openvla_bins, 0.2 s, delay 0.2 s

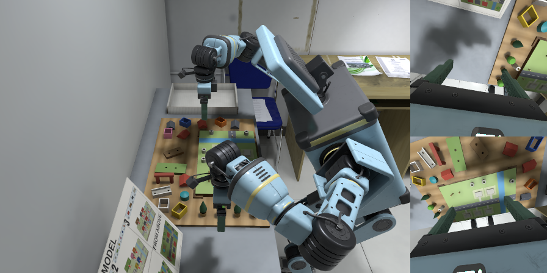R 0 -108 1278, 1 80 60, 3 -60 80, 110. L 48 220 988, 1 80 60, 6 -60 80, 110. Base. Camera 952, -1 -80 -60

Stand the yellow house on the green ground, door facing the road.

129 122 129 128 128 128 255 106 115 145 128 145 140 162 128 128 128
